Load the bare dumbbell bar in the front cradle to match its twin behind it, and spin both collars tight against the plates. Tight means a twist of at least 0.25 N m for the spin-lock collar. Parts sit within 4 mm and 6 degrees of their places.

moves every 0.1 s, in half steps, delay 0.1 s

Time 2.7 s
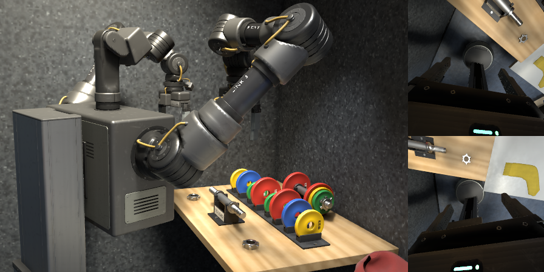C511 R523556543500600500567500426110e551490485 L475565606500600500567500426110e423491642

hold
B500500503
B500500512
B500500526
L498500502 B500500540
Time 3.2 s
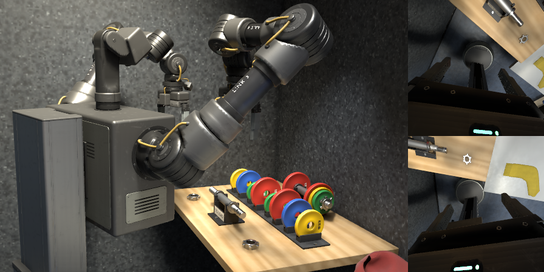C511 R523556545500600500569500428110e552490489 L473565607500600500569500428110e420491642

R496500504 B500500552
B500500562
L496500502 B500500570
B500500576
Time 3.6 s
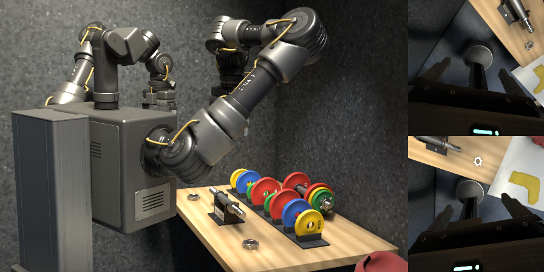C511 R517557561500600500580500440110e556490510 L458565613500600500580500440110e400491639

R500498500 B500500581
B500500581
B500500582
R498500500 B500500578
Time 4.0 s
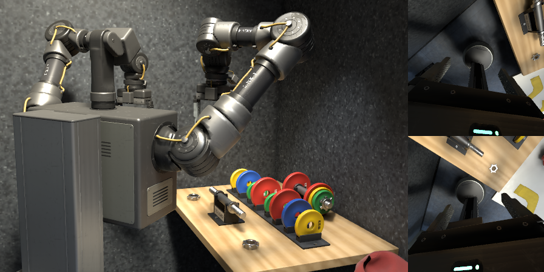C511 R506556580500600500592500460110e555490539 L436565617500600500592500460110e373491629

B500500575
B500500568
B500500556
B500500546
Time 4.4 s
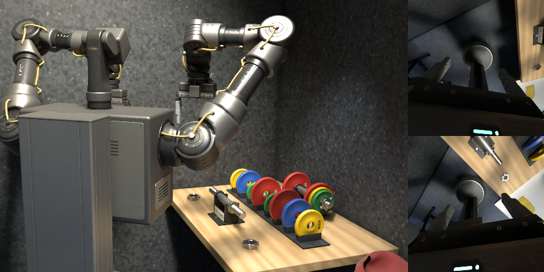C511 R492556594500600500598500479110e548490564 L417565617500600500598500479110e353491616

B500500534
R504500498 L504500498 B500500522
B502500509
R504500498 L504500500 B511500502
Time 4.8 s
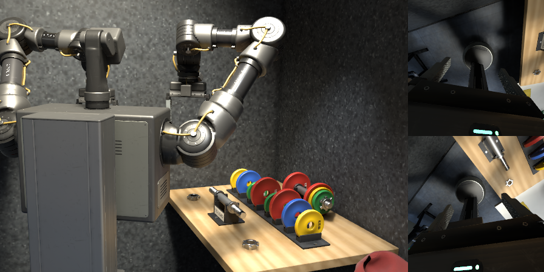C511 R487556598500600500599500486110e545490572 L410565616500600500599500486110e347491611

B526500499
B541500499
B550500499
B550500500
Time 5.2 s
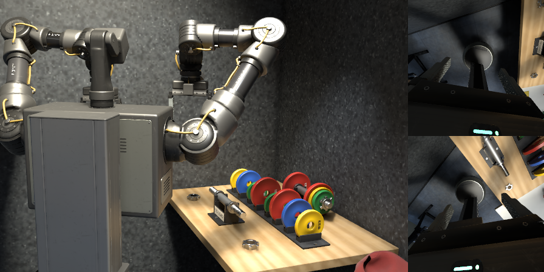C511 R490556611500600500599500486110e548490586 L413564629500600500599500486110e349491625

B542500500
B525500500
B509500498
B500500491
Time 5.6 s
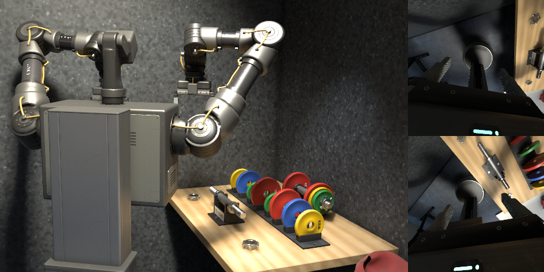C511 R492557625500600499599500486110e549490598 L415565643500600499599500486110e351491637

B498500480
B500500468
B500500457
R506504506 L506502508 B500500447
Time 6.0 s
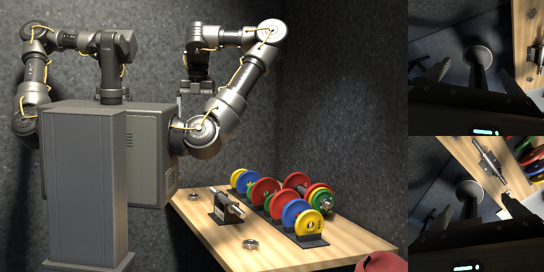C511 R497556619500600500598500478110e553490588 L422565643500600500598500478110e358491642

B500500438
B500500431
B500500425
B500500420
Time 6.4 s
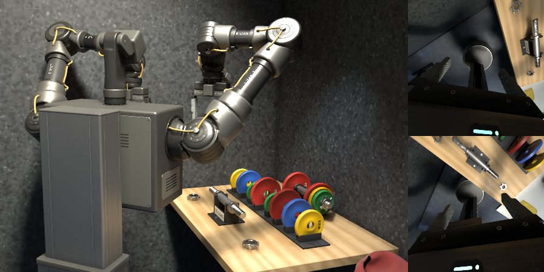C511 R510556604500600500592500460110e559491564 L441564643500600500592500460110e378491655

B500500417
B500500416
B500500415
R500498496 L500498496 B500500418
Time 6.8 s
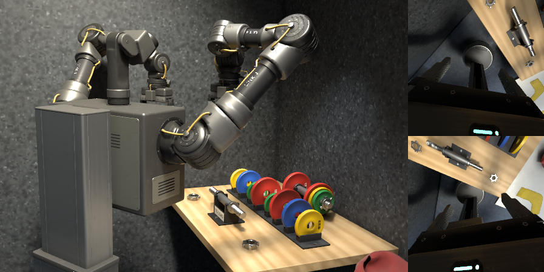C511 R522557585500600500580500439110e559491534 L463565639500600500580500439110e405491665

B500500421
B500500426
B500500433
B500500442
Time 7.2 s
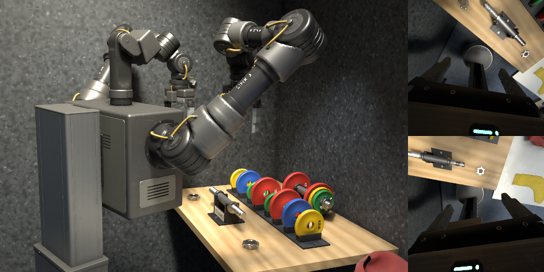C511 R528556565500600500565500424110e554491507 L482565630500600500565500424110e431491668

L498500500 B500500451
B500500461
R498500502 B500500473
L498500502 B500500484
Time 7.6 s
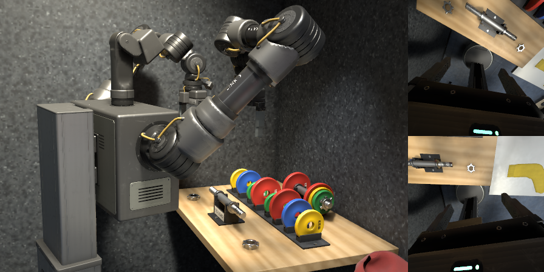C511 R529556554500600500556500417110e548491493 L491565623500600500556500417110e445491667

R498500506 L496500504
hold
hold
hold
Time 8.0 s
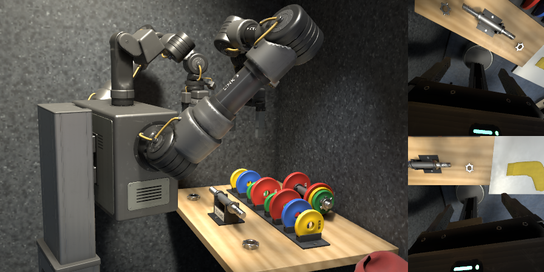C511 R529556554500600500555500416110e548490492 L492565623500600500555500416110e446491667

hold
R512516516500526500460e492492508
R525532535500556500460e482482518
R539548555500586500460e485482538
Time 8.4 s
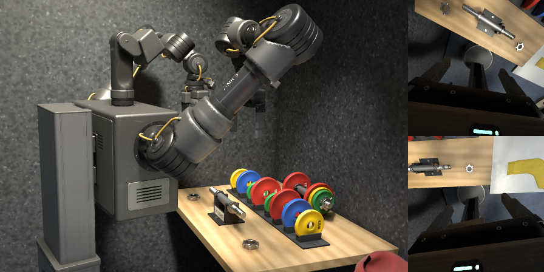C511 R531559556500600500540500408099e547489494 L492564623500600500555500416110e446491667

R546554567500600500460e506502556
R550562571500610500460e526524571
R552564571500612500472e534538575
R554564571500614500500e530538575
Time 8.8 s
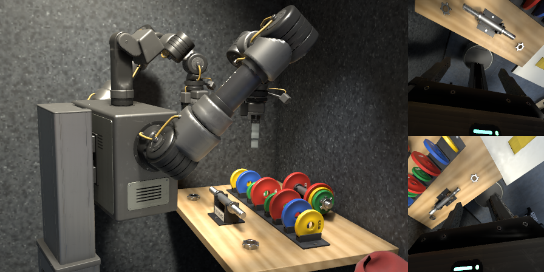C511 R541571569499600499472499404049e549492507 L492565623500600500555500416110e446491667

R552564571502614498500e518530574
R550564571502612498500e518534574
R548562571500612498500e522544573
R550562571500612500500e524556575
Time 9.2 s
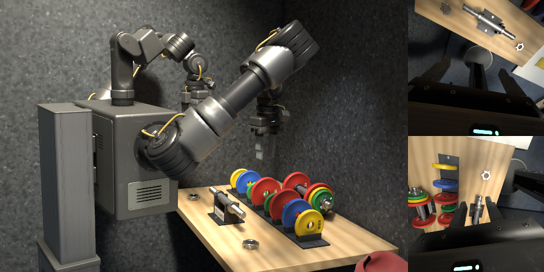C511 R550583583500600500414499450042e554499522 L492564623500600500555500416110e446491667

R552564571500612500500e522560573
R554566571502612498500
R552564571502614498500
R550564571500612498500e498556576
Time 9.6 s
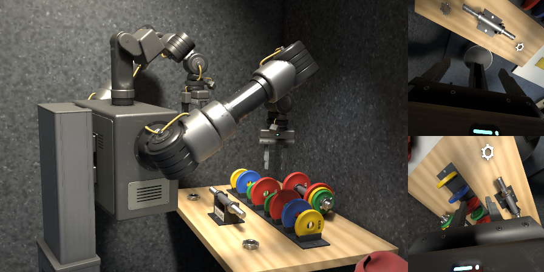C511 R561595597499600500403500522042e557511536 L492565623500600500555500416110e446491667

R550562573500612498500e490556578
R550562573500612498500e490568580
R546564567502608498500e494578574
R537576553502586500500
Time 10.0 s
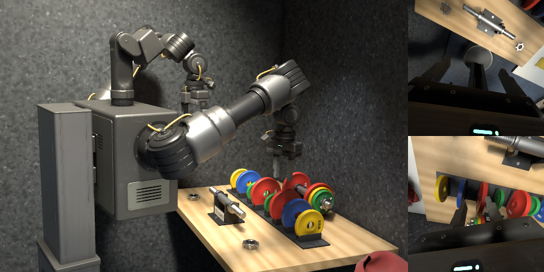C511 R570607610500600500443500582042e556524551 L492565623500600500555500416110e446491667

R525582535500556498500
R512582518500528500500
R504572506
R500546500
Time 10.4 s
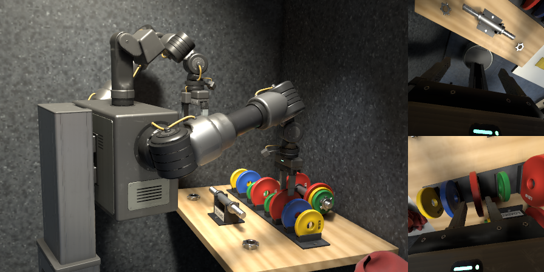C511 R574623615499600500466500594042e556537558 L492565623500600500555500416110e446491667

hold
hold
hold
hold
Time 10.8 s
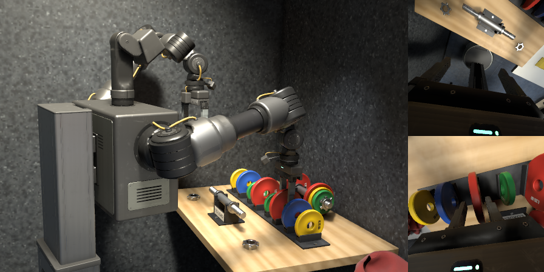C511 R574625615500600500466500594042e556538558 L492565623500600500555500416110e446491667

R500500500
R502500502 L512508504500486500460e502496494
R502500508500498498500 L532522513500462500460e506488482
R500500510500498498460 L555536523500432500460e521494479
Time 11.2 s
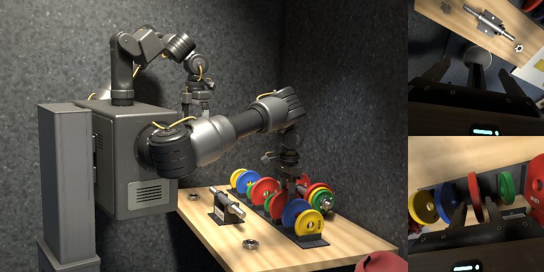C511 R574625615500600500466500594042e556538558 L494566624500600500563500422100e447490666

R500500508500498500460 L575548532500410500460e548516489
R502496502500500500460 L585556536500398500460e566538498
R502488500500500500473 L591562538500392500471e570544496
R500474500 L591562536500390498500e566538488
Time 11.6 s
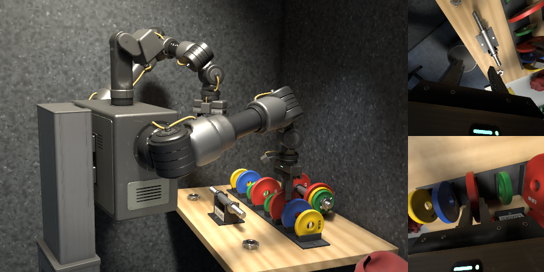C511 R574625616500600500465500594015e555538559 L510577631499600500597501477043e458496664

R496458498 L589560536502390498500e566542486
R480446495 L585558536502390498500e570552490
R460442485 L585560534502390498500
R443454470e511448458 L587560536500392498500
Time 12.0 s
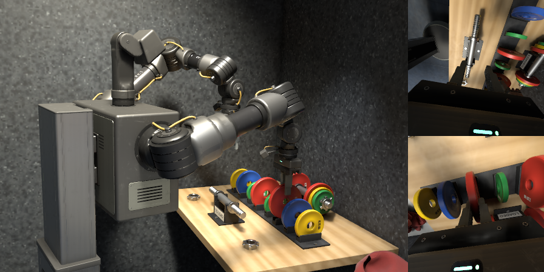C511 R571618615500600500465500594015e555533557 L527588638499600500588501548042e471505662

R435470450e522454443 L589562536500390500500e567558472
R432488428e532468431 L589560536502390500500e567558464
R434492412e536480427 L589558534502390500500
R434500410e532488431 L589560534502390498500
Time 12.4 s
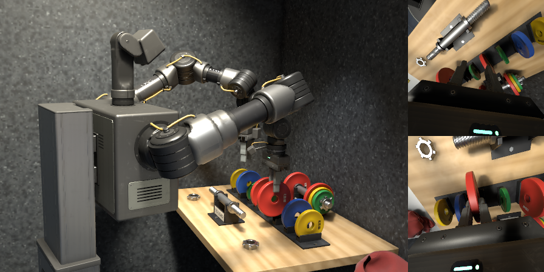C511 R558615603501600500465500594015e561526545 L545600645499600500533501594042e484517655

R432508418e526498443 L587562534502390498500
R432516438e517504468 L573568530502406498500
R433522456e510512488 L551578521500434498500
R439524474e502514506 L528580511500464498500
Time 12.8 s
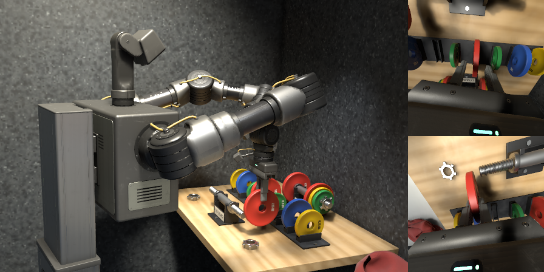C511 R546619590501600500465500594015e565527537 L560613651500600500472500596042e497535644

R448522485e498516514 L510576506
R458516491e496512516 L502556502
R468510493e498506510 L498530498
R480504497e496502510
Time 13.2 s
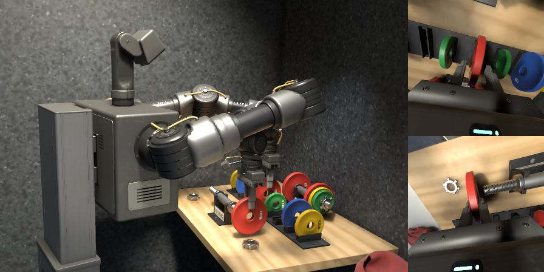C511 R538624588500600500465500594015e565531539 L561625652500600500466500594042e499544644

R488500500e496500508 L498498498
Re496500506
R496494504
hold
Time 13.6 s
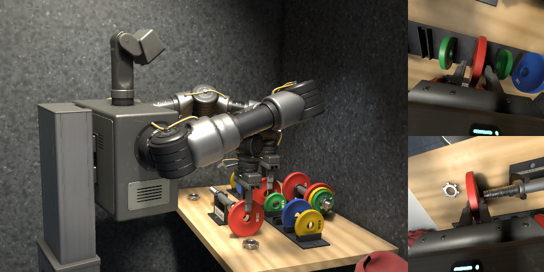C511 R536625588500600500465500594015e565531541 L561625652500600500466500594042e499544644

hold
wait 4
R498490498
hold
hold
